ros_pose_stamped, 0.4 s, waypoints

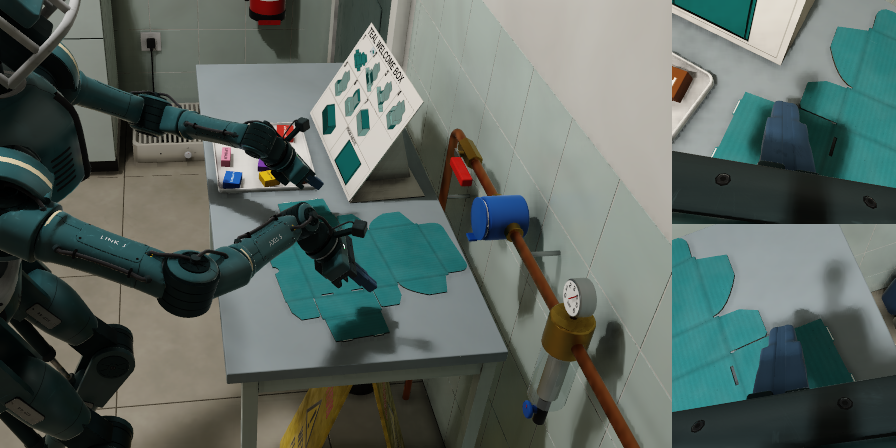R 681 -135 871, 70 -7 -71, -9 -100 0, 0. L 629 215 870, 66 24 -71, 33 -94 -1, 0. Base. Camera 331 -1325 1948, 18 78 -60, 98 -17 7
right_pose: {position: {x: 0.6808, y: -0.1347, z: 0.8709}, orientation: {x: 0.925, y: -0.042, z: 0.378, w: 0.019}}
right_gripper: {position: 0.0000}
left_pose: {position: {x: 0.6292, y: 0.2151, z: 0.8702}, orientation: {x: -0.912, y: -0.154, z: -0.375, w: 0.067}}
left_gripper: {position: 0.0000}
base: {forward: 0.0000, left: 0.0000, turn_left: 0.000}

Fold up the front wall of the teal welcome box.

right_pose: {position: {x: 0.6981, y: -0.1320, z: 0.8522}, orientation: {x: 0.924, y: -0.042, z: 0.381, w: 0.019}}
left_pose: {position: {x: 0.6493, y: 0.2173, z: 0.8507}, orientation: {x: -0.912, y: -0.155, z: -0.375, w: 0.062}}
base: {forward: 0.0001, left: 0.0000, turn_left: 0.000}
